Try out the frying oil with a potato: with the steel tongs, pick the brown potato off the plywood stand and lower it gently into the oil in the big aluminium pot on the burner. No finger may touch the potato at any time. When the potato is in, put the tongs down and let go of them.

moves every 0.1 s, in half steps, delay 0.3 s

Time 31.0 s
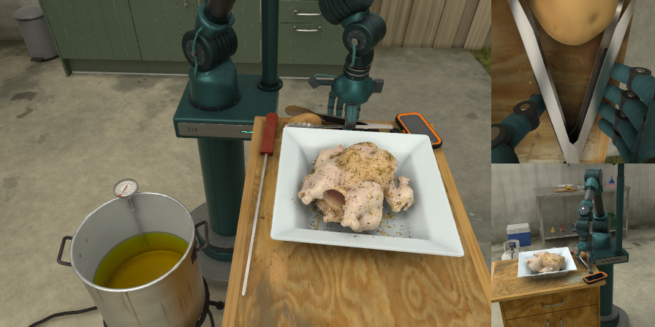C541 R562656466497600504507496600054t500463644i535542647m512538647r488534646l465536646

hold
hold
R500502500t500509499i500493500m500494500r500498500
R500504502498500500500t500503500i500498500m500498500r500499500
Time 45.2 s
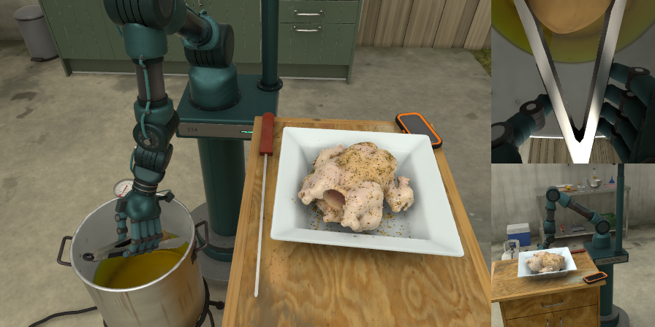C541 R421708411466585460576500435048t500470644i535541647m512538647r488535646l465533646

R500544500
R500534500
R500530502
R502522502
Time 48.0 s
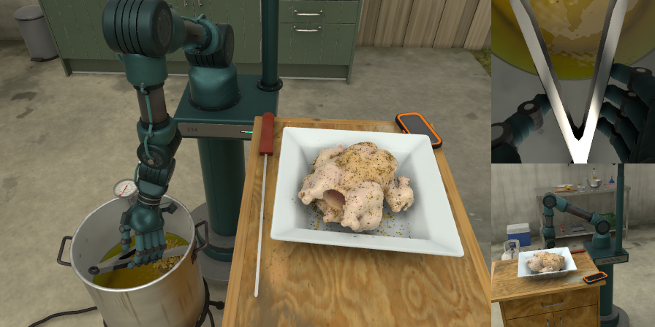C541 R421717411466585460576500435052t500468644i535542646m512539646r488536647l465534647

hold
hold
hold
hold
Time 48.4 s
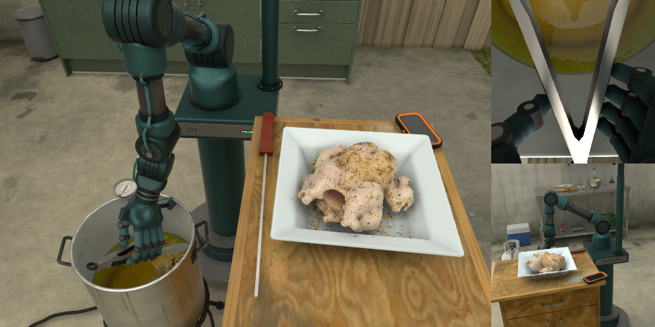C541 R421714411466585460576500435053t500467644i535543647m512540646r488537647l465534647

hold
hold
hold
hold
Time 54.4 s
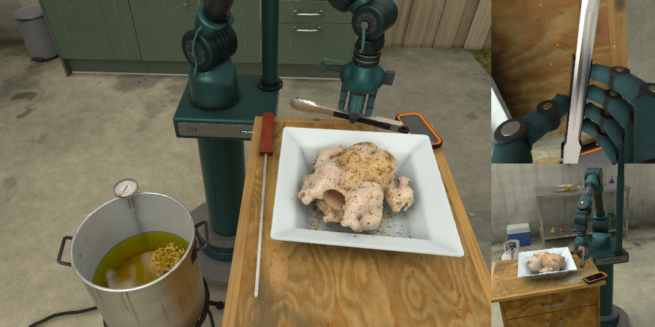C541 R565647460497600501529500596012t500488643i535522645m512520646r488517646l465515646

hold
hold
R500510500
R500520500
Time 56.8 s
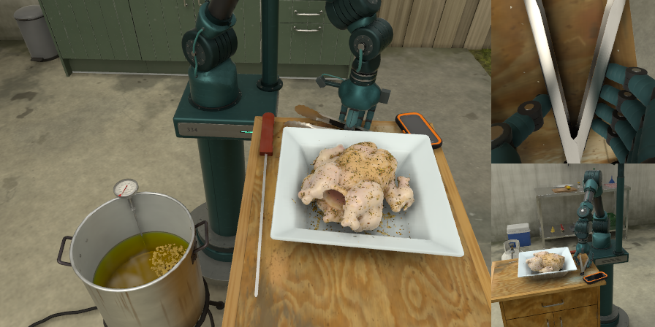C541 R566658461497600501540500592048t500467644i535539646m512535646r488532646l465529646

Rt500490500i500508500m500509500r500506501l500508501
R500500502500502500500t500491500i500506500m500508500r500507500l500507500
R500500502t500491500i500506500m500507500r500509500l500508500
R502500502500502500500t500492500i500504500m500502500r500508500l500507500
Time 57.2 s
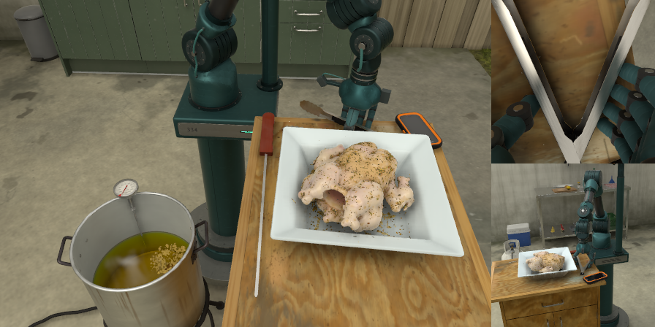C541 R566658462497600501542500591070t500455643i535552646m512547646r488540647l465536647

R502500502r500504500l500506500
R502500502t500495499i500501500m500501500r500504499l500507499
R502500502500502500500t500497500r500501499
R502500502t500497501i500501501m500504501r500503500l500506500
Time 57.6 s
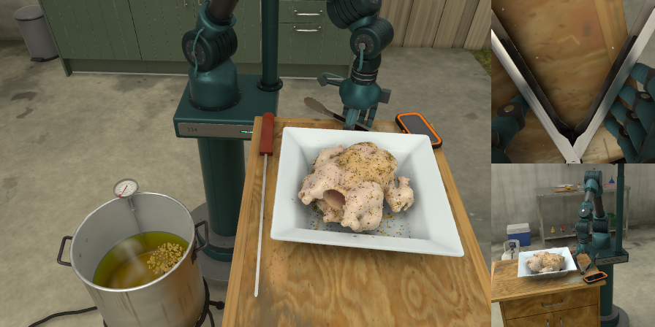C541 R566658462497600501543500590088t500445643i535562646m512554646r488549647l465544647

R502500502
R502500502t500499501i500500501m500504500r500504500l500504500
R502500504i500499501r500503500l500504500
Rt500499501i500501501m500503500r500505500l500505500
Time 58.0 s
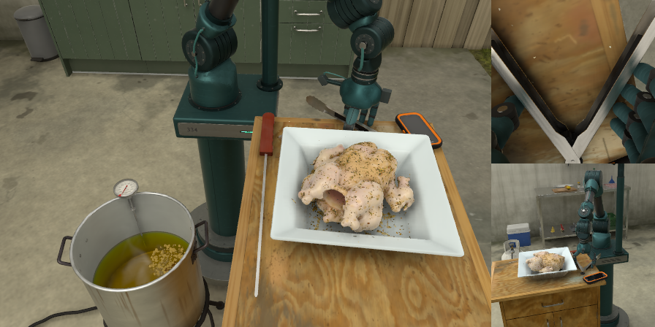C541 R566658463497600501544501590098t500438643i535566646m512558647r488552647l465552647

R502500502m500502500l500504500
Rt500499501i500500501m500502500r500504500l500504500
R502500502t500499501i500500501m500502500r500504500l500504500
R502500502i500501501r500504500l500504500
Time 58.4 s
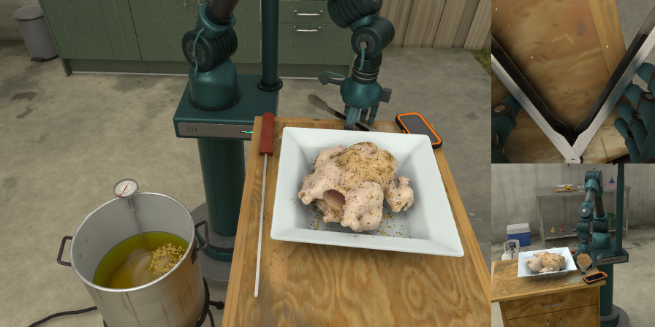C541 R567658463497600501544500590105t500435643i535569646m512561647r488557647l465557647

R502500502t500498500i500502501m500503500r500505500l500505500
R502502502m500502500
R502502502t500496500i500502501m500504500r500505500l500505500
R502500504
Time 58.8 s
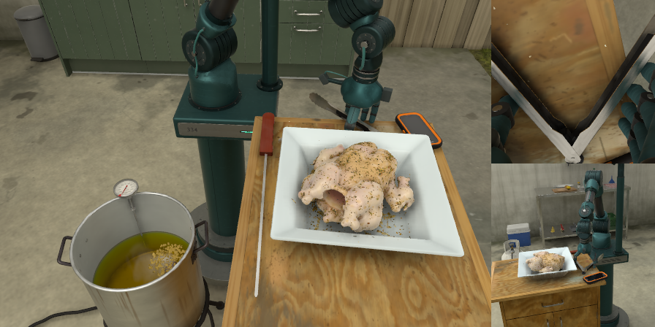C541 R567658464497600501544500590111t500433644i535573646m512563647r488562647l465561647

R502500504t500495500i500503499m500504500r500505500l500505500
R502500502502498500500t500499501i500500499m500501500r500502500l500502500
R502500502t500497501i500503497m500504500r500504500l500504500
R502500502500498500500t500500501i500501499m500502500r500501500l500501500
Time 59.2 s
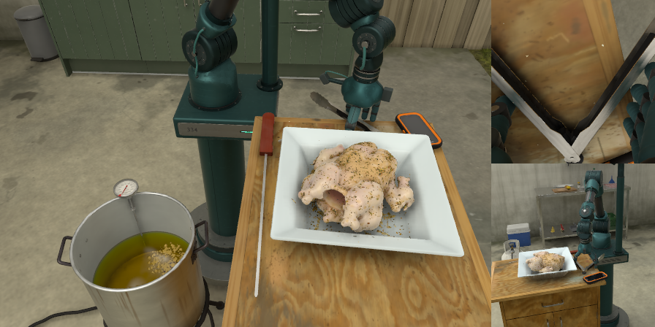C541 R568658464497600501544500590121t500429644i535577647m512568647r488567647l465567647

R502500504t500497500i500504497m500504500r500504500l500504500
R500500504500498500500t500498500i500502498m500502500r500502500l500502500
R500502502500498500500t500495498i500505496m500504498r500505498l500505498
R502502502500498500500t500498500i500502499m500502500r500502500l500502500
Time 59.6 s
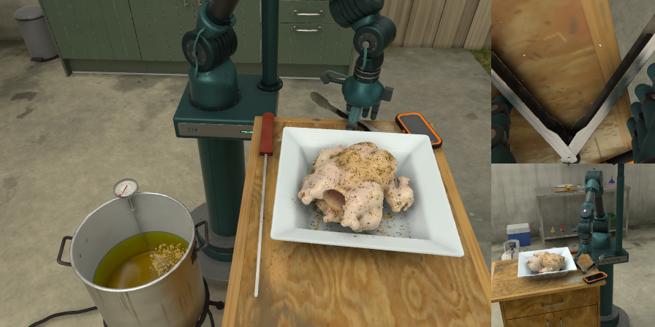C541 R568658465497600501543500590126t500426644i535578645m512572647r488571647l465571647

R502502502500498500500t500496498i500505497m500505498r500504498l500505498
R502502504t500499499i500502499m500501499r500501499l500501499
R500502502t500496497i500504497m500504497r500504497l500504497
Rt500493496i500507496m500507496r500507496l500506496
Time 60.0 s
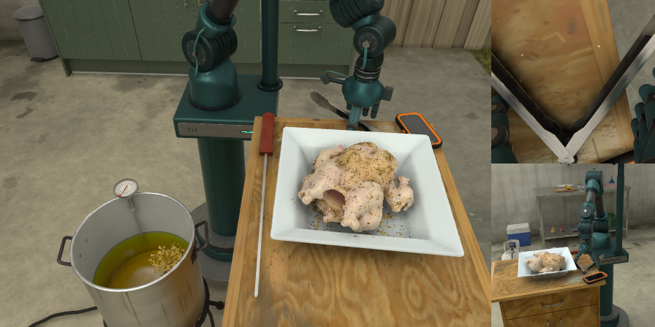C541 R568658465497600501542500591126t500422643i535582642m512576646r488576646l465576646

Rt500492496i500506496m500507496r500507496l500507496
hold
Ri500500499
Ri500498501
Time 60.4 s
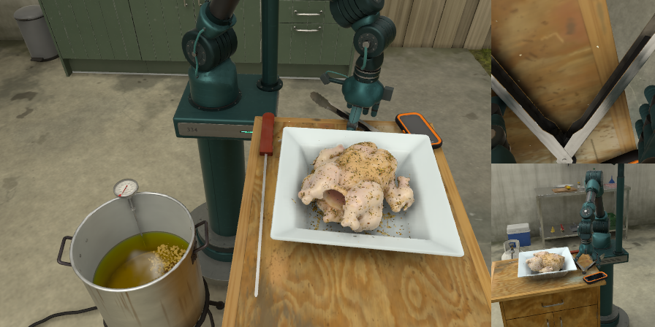C541 R568659466497600501541500591126t500420641i535586639m512580643r488580643l465580643

Rt500499499i500497502
Ri500497502
Ri500497502
Ri500498502
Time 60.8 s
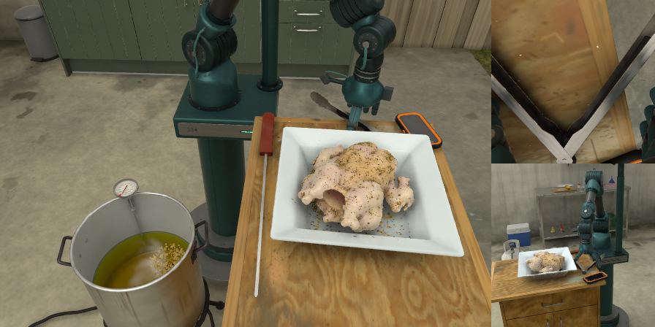C541 R568659466497600501541500591126t500414639i535588637m512584641r488584641l465584641

hold
Ri500499501
hold
hold
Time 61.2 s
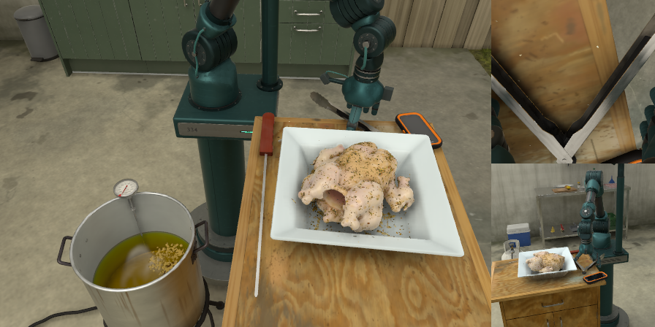C541 R568659466497600501541500591126t500414638i535586640m512584641r488584641l465584641

R500494500
R500488500
R500478504
R502466508
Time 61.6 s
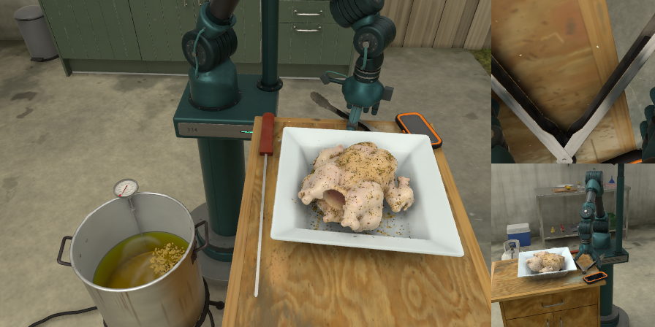C541 R568659466497600501541500591126t500414638i535585640m512584641r488584641l465584641

R504452514
R504440520
R503426526
R503414526
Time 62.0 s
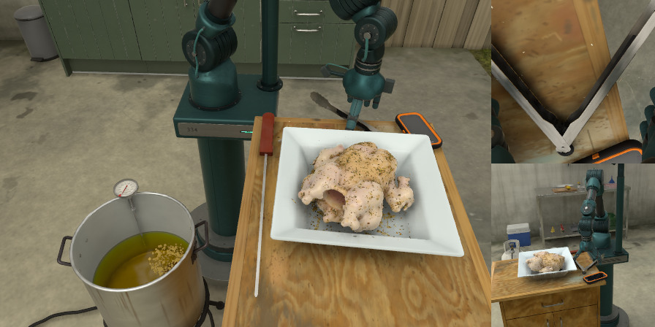C541 R569653467497600501541500591126t500414638i535585640m512584641r488584641l465584641

R503410522
R502416516
R502434512
R502454508
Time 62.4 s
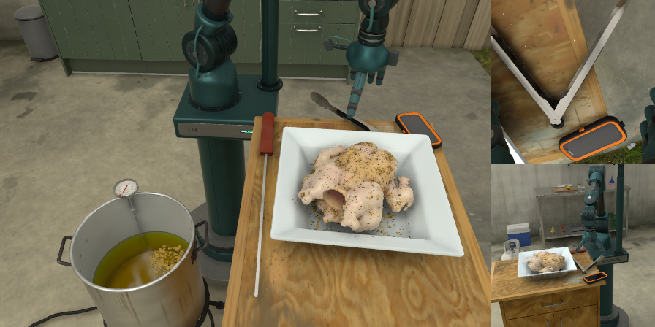C541 R569636472497600501541500591126t500414638i535585640m512584641r488584641l465584641

R500476504
hold
hold
hold
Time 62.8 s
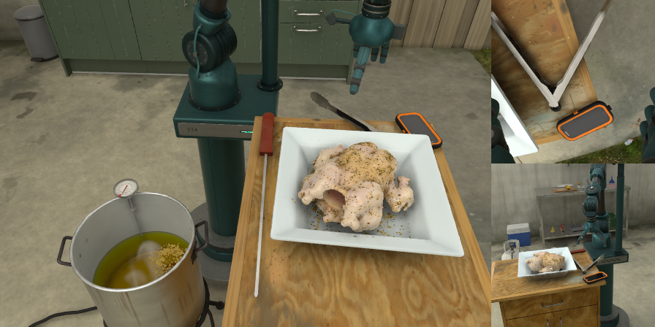C541 R570623474497600501541500591126t500414638i535585640m512584641r488584641l465584641

hold
hold
hold
hold
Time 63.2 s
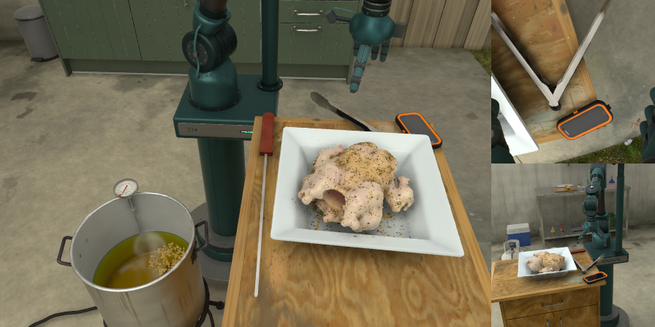C541 R570623474497600501541500591126t500414638i535585640m512584641r488584641l465584641

hold
hold
hold
hold
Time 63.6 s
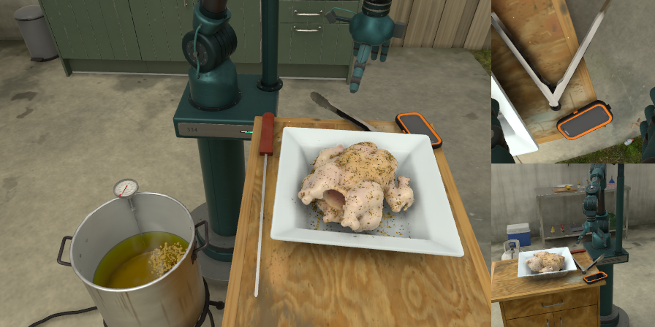C541 R570623474497600501541500591126t500414638i535585640m512584641r488584641l465584641

hold
hold
hold
hold
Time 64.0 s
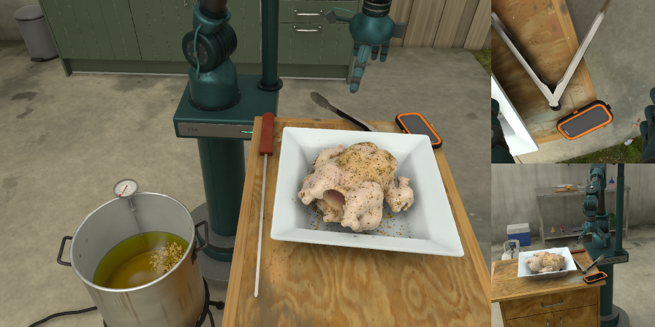C541 R570623474497600501541500591126t500414638i535585640m512584641r488584641l465584641

hold
hold
hold
hold
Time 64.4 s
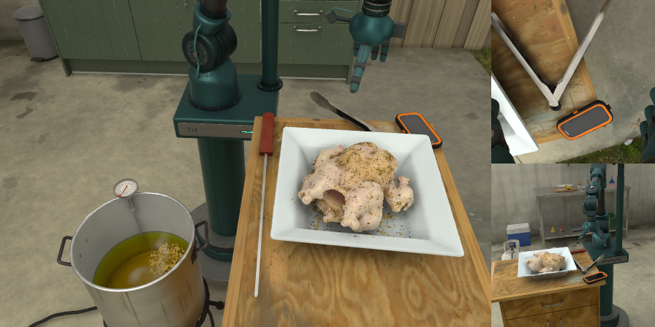C541 R570623474497600501541500591126t500414638i535585640m512584641r488584641l465584641

done
